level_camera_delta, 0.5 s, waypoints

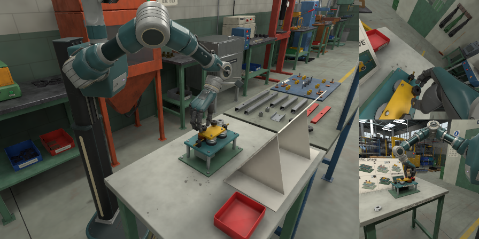R 81 421 748, -1 100 0, -72 0 -69, 37, tips 15 21 124, 24 73 125, 6 73 126, -10 41 66, -21 39 60. Base. Camera 566, -1 46 89, 100 3 0

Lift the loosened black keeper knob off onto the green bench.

R500500499501501500501t500500500i500499500m500499499l500500500 B500500500
